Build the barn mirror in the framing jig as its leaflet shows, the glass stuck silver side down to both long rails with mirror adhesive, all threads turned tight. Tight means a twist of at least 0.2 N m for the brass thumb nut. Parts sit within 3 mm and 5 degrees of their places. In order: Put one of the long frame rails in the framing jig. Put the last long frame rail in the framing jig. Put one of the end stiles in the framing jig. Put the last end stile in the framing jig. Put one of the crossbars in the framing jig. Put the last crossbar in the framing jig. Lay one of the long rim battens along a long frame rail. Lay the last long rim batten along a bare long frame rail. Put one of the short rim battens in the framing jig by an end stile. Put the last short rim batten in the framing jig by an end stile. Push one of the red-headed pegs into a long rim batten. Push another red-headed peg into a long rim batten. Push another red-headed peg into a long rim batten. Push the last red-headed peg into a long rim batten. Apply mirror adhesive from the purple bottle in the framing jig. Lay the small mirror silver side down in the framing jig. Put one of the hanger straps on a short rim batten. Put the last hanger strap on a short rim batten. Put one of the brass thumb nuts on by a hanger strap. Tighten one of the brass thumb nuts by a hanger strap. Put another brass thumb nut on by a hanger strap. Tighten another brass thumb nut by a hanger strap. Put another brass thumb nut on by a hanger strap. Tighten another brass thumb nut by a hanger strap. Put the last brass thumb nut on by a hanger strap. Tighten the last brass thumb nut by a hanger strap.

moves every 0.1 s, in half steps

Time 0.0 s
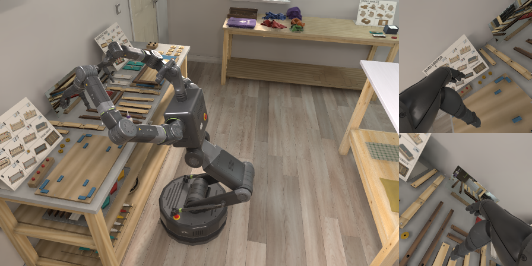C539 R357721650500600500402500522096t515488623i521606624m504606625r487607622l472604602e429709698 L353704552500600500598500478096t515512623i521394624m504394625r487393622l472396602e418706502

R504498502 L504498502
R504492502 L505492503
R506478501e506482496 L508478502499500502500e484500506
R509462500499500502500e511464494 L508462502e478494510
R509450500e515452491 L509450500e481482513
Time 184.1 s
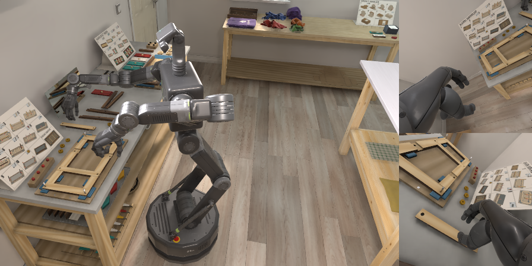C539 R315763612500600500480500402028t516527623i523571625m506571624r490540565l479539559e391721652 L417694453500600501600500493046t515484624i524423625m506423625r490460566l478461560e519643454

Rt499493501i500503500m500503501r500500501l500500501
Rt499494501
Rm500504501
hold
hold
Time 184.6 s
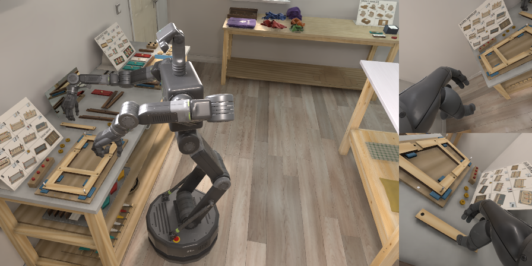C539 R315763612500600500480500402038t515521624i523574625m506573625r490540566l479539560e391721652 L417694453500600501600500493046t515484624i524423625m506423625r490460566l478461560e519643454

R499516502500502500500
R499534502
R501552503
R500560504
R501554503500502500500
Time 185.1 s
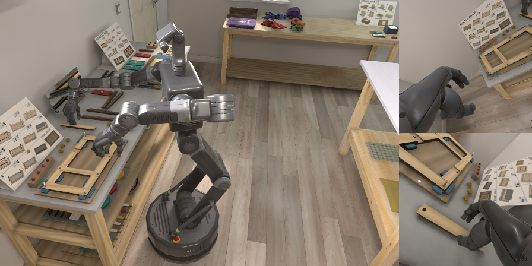C539 R315773613500600500480500402038t515520624i523574625m506574625r490540566l479539560e392724650 L417694453500600501600500493046t515484624i524423625m506423625r490460566l478461560e519643454

R499542502
R499528502500500500500
R500518500
hold
hold
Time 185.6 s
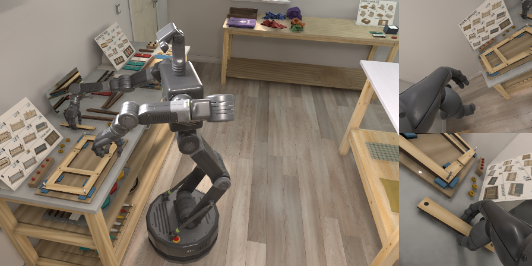C539 R315781613500600500479500402038t515520624i523574625m506574625r490540566l479539560e392726647 L417694453500600501600500493046t515484624i524423625m506423625r490460566l478461560e519643454

R501498503
hold
Rt500503500i500498500m500497500
Rt500506500i500496500m500495500
Rm500495500
Rt500505500i500496500m500495500
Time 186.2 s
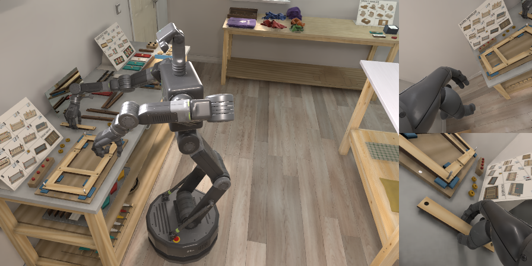C539 R315781613500600500479500402030t515525624i523570625m506569625r490540566l479539560e392726647 L417694453500600501600500493046t515484624i524423625m506423625r490460566l478461560e519643454

Rt500504500i500496500m500495500
Rt500499500i500496500m500500499
Rt500502499i500501500m500498499
Rt501509498i500498499m500495498r500500499l500500499
Rt502516496i500495499m500493498r500500497l501500497
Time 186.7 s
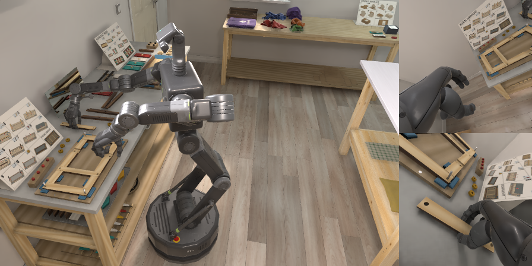C539 R315781613500600500479500402027t515526624i523568625m506567625r490540566l479539559e392726647 L417694453500600501600500493046t515484624i524423625m506423625r490460566l478461560e519643454

Rt502518495i499492498m500491497
Rr500500497l501501497
Rr500500497
Rt501516496r500500497l500500498
Rr500500497l500500498
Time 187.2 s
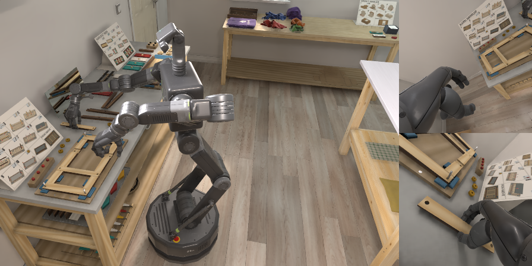C539 R315781613500600500479500402025t515527624i523568625m507567625r490540561l479540555e392726647 L417694453500600501600500493046t515484624i524423625m506423625r490460566l478461560e519643454

hold
Rr500497499l500501498
Rr500498500
Rr500498500
Rr500498501
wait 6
R502486501
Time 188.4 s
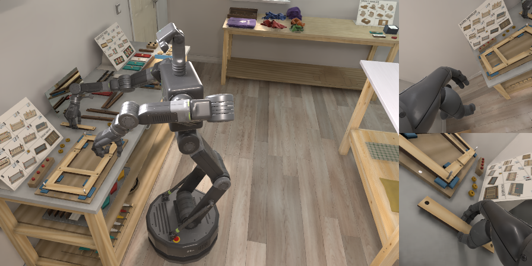C539 R315781613500600500479500402025t515527624i523568625m507567625r491536560l479541553e392726647 L417694453500600501600500493046t515484624i524423625m506423625r490460566l478461560e519643454

R502470501
R500452500
R500440500
R498432495500502500500
R496428489500506500500
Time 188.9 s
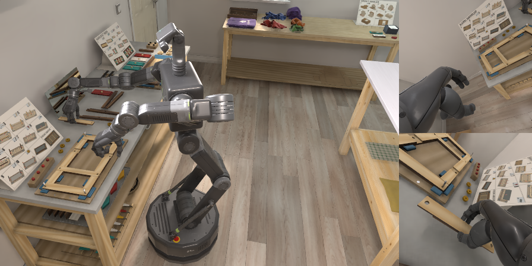C539 R315768612500600500479500402025t515527624i523568625m507567625r491536560l479541553e391723650 L417694453500600501600500493046t515484624i524423625m506423625r490460566l478461560e519643454

R493424477498510499500
R489422466498514499500
R482418452500518500500
R480422447500520500500
R483434455500518500500
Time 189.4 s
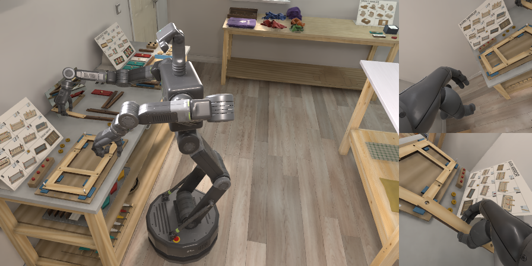C539 R311748602500600500465500406025t515527624i523568625m507567625r491536560l479541553e387717648 L417694453500600500600500493046t515484624i524423625m506423625r490460566l478461560e519643454

R488454468500514500500
R494474484e494484495
hold
hold
R501500503
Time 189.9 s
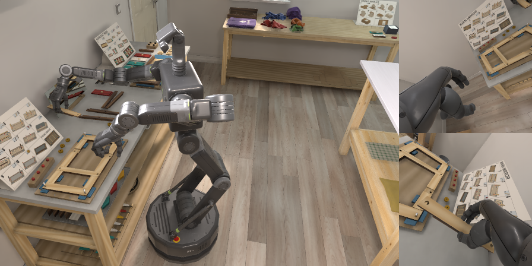C539 R309742598500600500459500409025t515527624i523568625m507567625r491536560l479541553e386713646 L417694453500600501600500493046t515484624i524423625m506423625r490460566l478461560e519643454

B499500501
B494498508
B483494520
B470489534
B459485546
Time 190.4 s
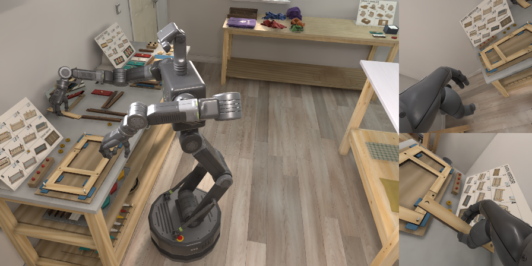C539 R311743593501600500463501407025t515527624i523568625m507567625r491536560l479541552e388714645 L424695453501600501600499497046t515484624i524423625m506423625r490460566l478461560e531643461

B450482557
B444479564
B441477568
B443477566
B445478564
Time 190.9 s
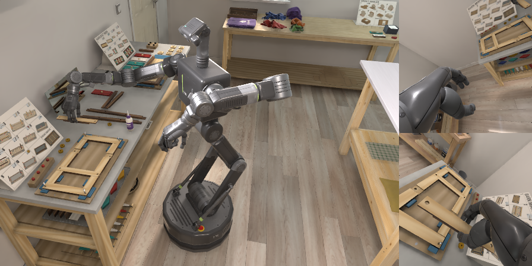C539 R337741574500600500487500401025t515527624i523568625m507567625r491536560l479541552e397713641 L482694465500600500598500521046t515484624i524423625m506423625r490460566l478461560e578642495

B451481557
B460485548
B470489535
B482493521
hold
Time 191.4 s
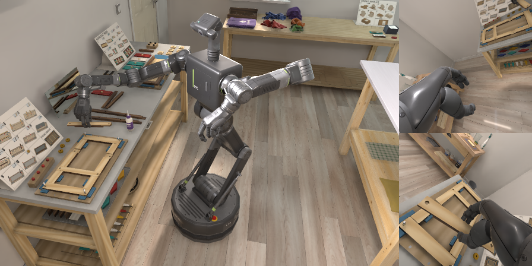C539 R355741565500600500502500400025t515527624i523568625m507567625r491536560l479541552e403713640 L515694481499600500593501536046t515484624i524423625m506423625r490460566l478461560e605643523

hold
hold
hold
hold
hold
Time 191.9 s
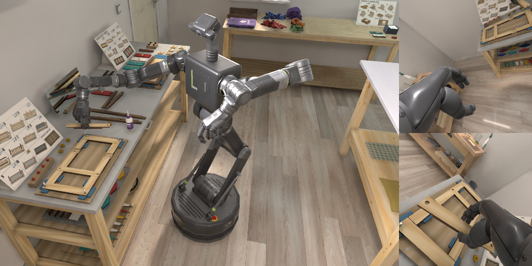C539 R354742563500600500503500400025t515527624i523568625m507567625r491536560l479541552e403713640 L513695479500600501593500536046t515484624i524423625m506423625r490460566l478461560e605643524

hold
hold
hold
hold
R501512489500504500500
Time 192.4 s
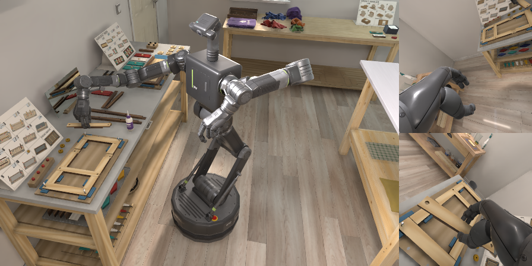C539 R354742564500600500503500400025t515527624i523568625m507567625r491536560l479541552e403713640 L514694479500600501593500536046t515484624i524423625m506423625r490460566l478461560e605643524

R504530478500510500500
R504550462500514500500
R503562451499518502500
R504570449499518502500
R504572453499518502500
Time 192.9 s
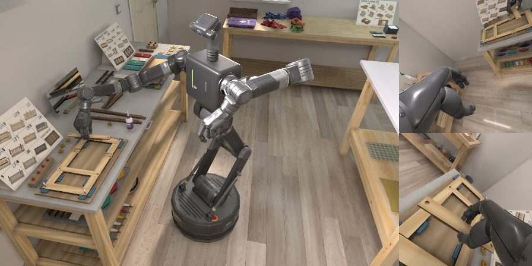C539 R355756553500600500490500401025t515527624i523568625m507567625r491536560l479541552e406719633 L514694480500600500593500536046t515484624i524423625m506423625r490460566l478461560e605643524

R502572466500514500500
R503570479500510500500
R501556489
R500538496
R499518502
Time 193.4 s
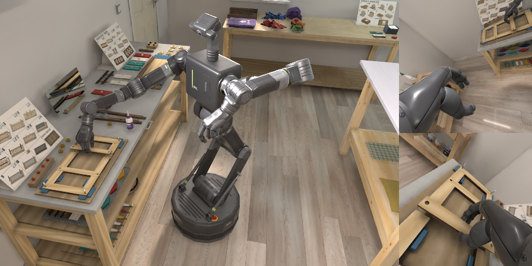C539 R355772547500600500482500402025t515527624i523568625m507567625r491536560l479541552e410723627 L514694479500600501593500536046t515484624i524423625m506423625r490460566l478461560e605643524

hold
hold
hold
hold
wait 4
R500498504497500503500
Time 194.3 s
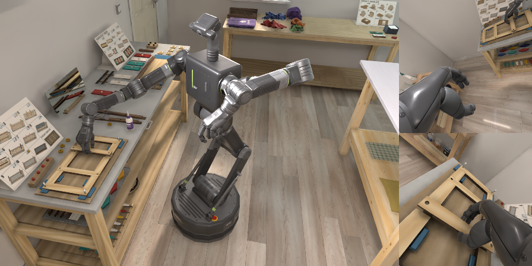C539 R355773548500600500482500402025t515527624i523568625m507567625r491536560l479541552e410724627 L514694479500600501593500536046t515484624i524423625m506423625r490460566l478461560e605643524

R500500504494500504500
R500502504494500504500
R501502503495500502500
R501500503492500503500
R501502503492500503500
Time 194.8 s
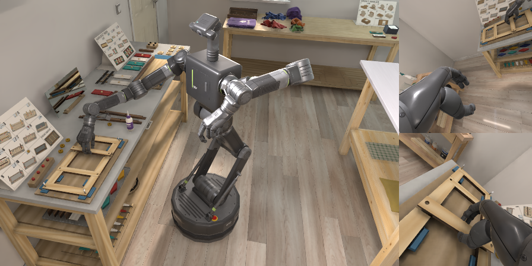C539 R355774548496600494482493402025t515527624i523568625m507567625r491536560l479541552e411727631 L514694479500600501593500536046t515484624i524423625m506423625r490460566l478461560e605643524

R500502504492500503500
R500502504492500503500
R500504504
R501504503499500502500
R502504501501500503500
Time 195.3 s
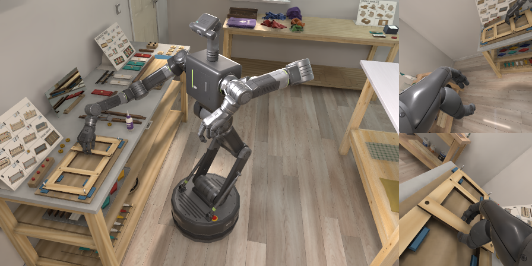C539 R355775548494599490482489402025t515527624i523568625m507567625r491536560l479541552e412729633 L514694480500600501593500536046t515484624i524423625m506423625r490460566l478461560e605643524

hold
R502500501
R504500502
R504502502499500497500
R501502503500500496500
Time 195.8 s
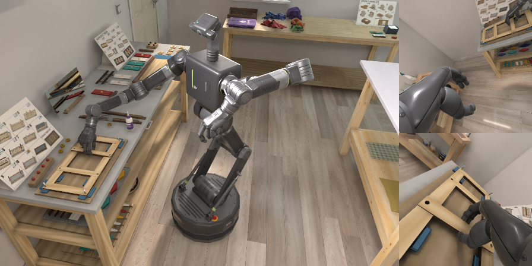C539 R356776548494599490482490402025t515527624i523568625m507567625r491536560l479541552e412730633 L514694479500600501593500536046t515484624i524423625m506423625r490460566l478461560e605643524

R499500502498500495500
R499500502
R498500504
R499500506
R500502504505500498500
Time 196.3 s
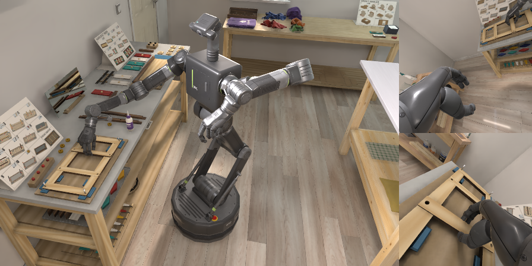C539 R356776548497599490482489402025t515527624i523568625m507567625r491536560l479541552e412730633 L514694479500600501593500536046t515484624i524423625m506423625r490460566l478461560e605643524

R499504502512500497500
R498504499515500496500
R499504497514500498500
R498502499509500500500
hold
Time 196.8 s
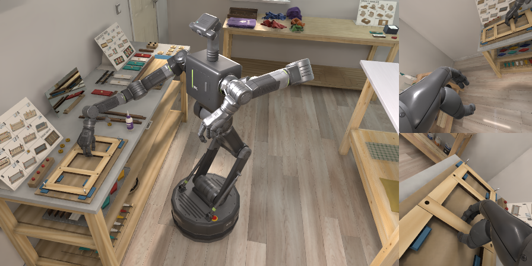C539 R355778548499600501482500402025t515527624i523567625m507567625r491536560l479541552e411725627 L514694479500600501593500536046t515484624i524423625m506423625r490460566l478461560e605643524

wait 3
Rt501512497i499495499m500493498
Rt500504499i500498499m500498499
Rt500499500i500501500m500501500
Rt500499500i500501500m500501500
Rt500498500i500502500m500502500
Rt500498500i500502500m500502500
Rt500495500i500504500m500504500r500501501l500500501
Rl500498502
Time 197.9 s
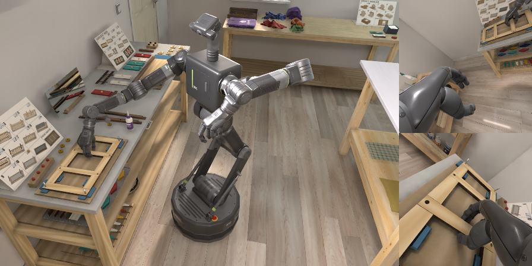C539 R355778548499600501482501402033t515523624i523571625m507571625r491536560l479541553e411725627 L514694479500600501593500536046t515484624i524423625m506423625r490460566l478461560e605643524

Rr500502504l501498503
Rr500502503l501498503
Rl500500502
Rr500501501l500500502
hold
R502496501r500501501l500500502
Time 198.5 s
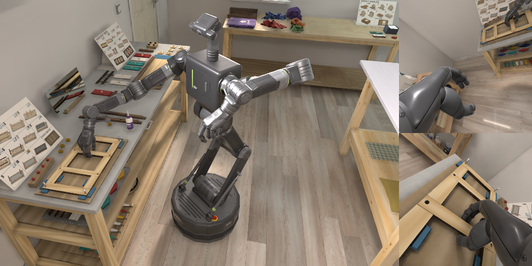C539 R355778548499600501482500402038t515520624i523573625m507573625r491539564l479538557e411725627 L514694479500600501593500536046t515484624i524423625m506423625r490460566l478461560e605643524

R501494503
R499486502r499501501
R498472504l500500501
R500450504
R501436512
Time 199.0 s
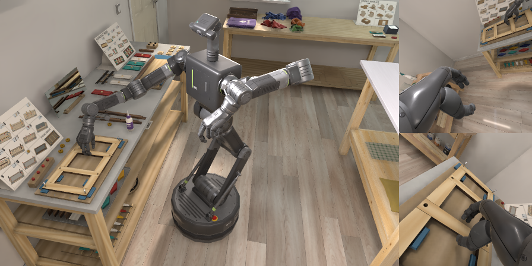C539 R355772548499600501482500402038t515520624i523573625m507573625r490540566l479539559e410724628 L514694479500600501593500536046t515484624i524423625m506423625r490460566l478461560e605643524

R501426527
R502426543e479484550
R503428565
R504434581499498497500
R504438592
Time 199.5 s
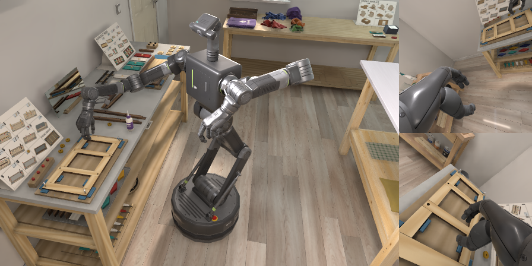C539 R356755558498600501482500402038t515520624i523573625m507573625r490540566l479539559e406721643 L514694479500600501593500536046t515484624i524423625m506423625r490460566l478461560e605643524

R505442595
R504446597501498498500
R505456599
R505468604499498497500
R504482605
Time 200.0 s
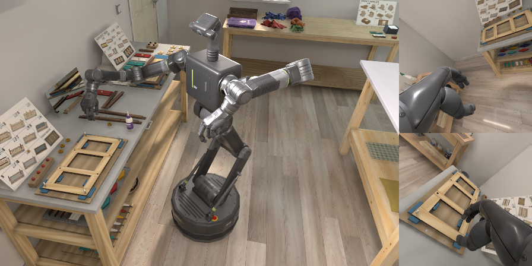C539 R357741586499600500484500401038t515520624i523573625m507573625r490540566l479539559e406719665 L514694480500600501593500536046t515484624i524423625m506423625r490460566l478461560e605643524

R504496607501498498500
R504512607
R504528605
R504536601
R506542597
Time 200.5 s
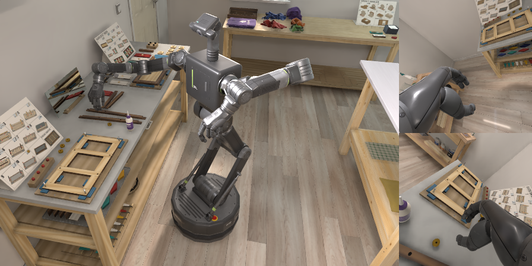C539 R358744611499600500484500401038t515520624i523573625m507573625r490540566l479539559e414718688 L514694480500600500593500536046t515484624i524423625m506423625r490460566l478461560e605643524

R505546595
R504556581
R502562563
R500558538501500498500e517500521
R500544515e507504508
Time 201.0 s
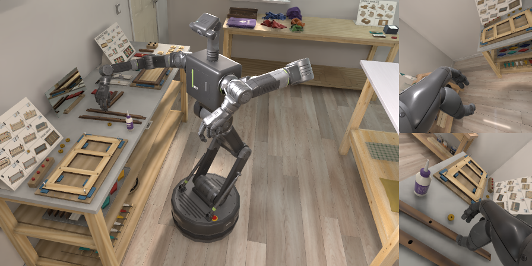C539 R360759632500600500485500401038t515520624i523573625m507573625r490540566l479539559e422715702 L514694480500600500593500536046t515484624i524423625m506423625r490460566l478461560e605643524

R499526502
hold
hold
hold
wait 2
R499500497
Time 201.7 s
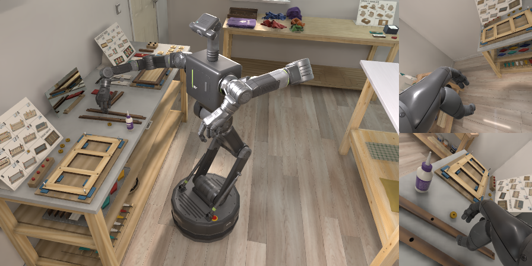C539 R359763633500600500484500401038t515520624i523573625m507573625r490540566l479539559e422716702 L514694480500600500593500536046t515484624i524423625m506423625r490460566l478461560e605643524

R500500496
hold
hold
hold
R501514498t500504500i500496500m499496500
R501534498
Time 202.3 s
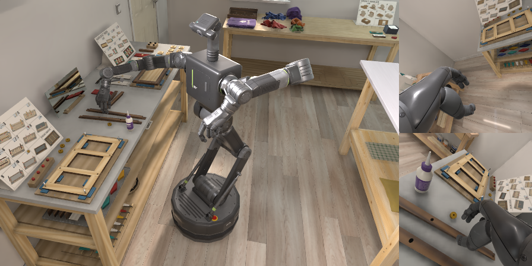C539 R360764633500600500484500401036t515521624i523572625m507572625r490540566l479539559e422716701 L514694480500600500593500536046t515484624i524423625m506423625r490460566l478461560e605643524

R501554498t500502500i500501500m500499500
R499562497t500507499i500498500m500497499r500500499l500501499
R498554499499498502500t500502499i500499500m500498499r500500501l500501500
R501542498t500507499i500496500m500496499r500501499l500500499
R500528500500500500500t500497501i500500501m500501501r500500501l500500501
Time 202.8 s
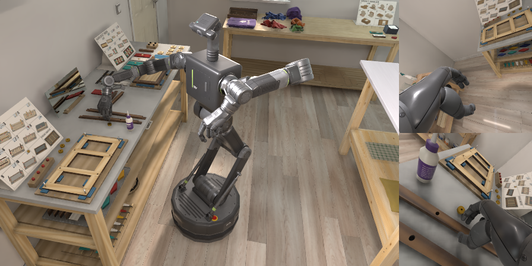C539 R360778633500600500485500401025t515528623i523569625m506568624r490540566l478539559e424723699 L514694480500600500593500536046t515484624i524423625m506423625r490460566l478461560e605643524

R501518498m500502501
R498508499i500501500
hold
Rl501500500
hold
Rt500504500i500497500m500497500
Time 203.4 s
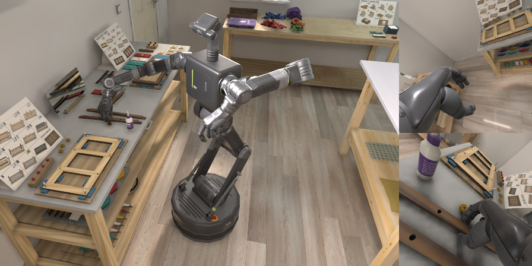C539 R360781633500600500485500401030t515524625i523569625m506569625r490540566l479539560e424724698 L514694480500600500593500536046t515484624i524423625m506423625r490460566l478461560e605643524

Rt500506500i500495500m500495500
Rt500506500i500495500m500495500
Rt500505500i500495500m500495500
Rt500500499i500495500m500495500
Rt500504499i500498499m500498499
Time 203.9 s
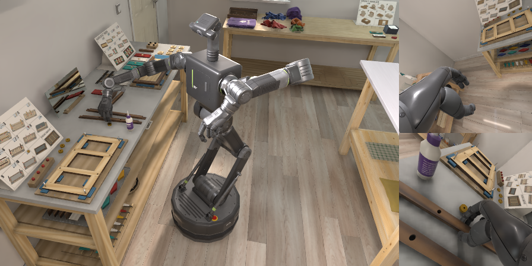C539 R360781632500600500485500401019t515528625i524563626m506563626r490540566l479539560e424724698 L514694480500600500593500536046t515484624i524423625m506423625r490460566l478461560e605643524

Rt501511497i499497499m500496498r500501498l500500498
Rt502519495i499495498m500495497r500500497
Rt501519494i499493498m500493497r500500497l501500497
Ri499491497m499491496r500500497
Rr500500497l501500498
Rr500500497l500500498
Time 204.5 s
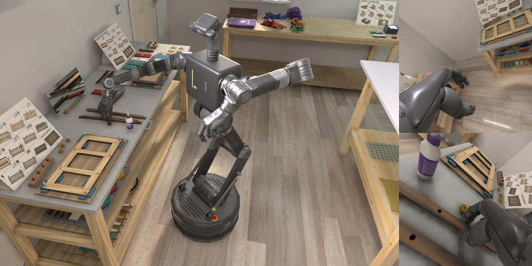C539 R360781633500600500485500401017t515532624i523563625m506564625r490540562l479539556e424724698 L514694480500600500593500536046t515484624i524423625m506423625r490460566l478461560e605643524

Rr500500497l500500498
Rr500497499l500500498
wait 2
Rr500498501
hold
Rr500499501
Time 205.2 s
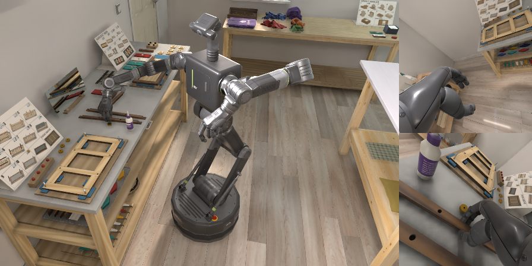C539 R360781633500600500485500401017t515532624i523563625m506563625r490536561l479539553e424724698 L514694480500600500593500536046t515484624i524423625m506423625r490460566l478461560e605643524

hold
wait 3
R501484498
R501468498
R498450499
R498436499
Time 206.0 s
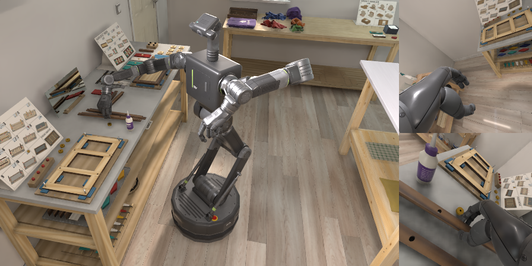C539 R360773632500600500485500401017t515532624i523563625m506563625r490536561l479539553e423722700 L514694480500600500593500536046t515484624i524423625m506423625r490460566l478461560e605643524

R500424500
R501418498
R501408498
R501402498
R500396500
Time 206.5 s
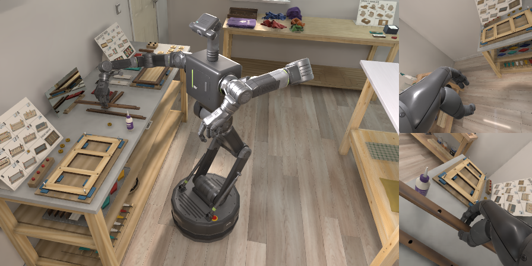C539 R360750633500600500485500401017t515532624i523563625m506563625r490536561l479539553e421712702 L514694480500600500593500536046t515484624i524423625m506423625r490460566l478461560e605643524

R499392497
R501388494500502500500
R501392487500504500500
R503400469500514500500
R508416444501524498500
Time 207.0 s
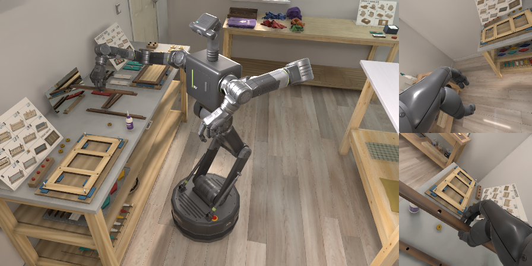C539 R360723628500600500478500402017t515532624i523563625m506563625r490536561l479539553e416706698 L514694480500600500593500536046t515484624i524423625m506423625r490460566l478461560e605643524

R513450424501530498500
R513484414500536500500
R515512410499538502500
R515526410499538502500
R515532410498538499500
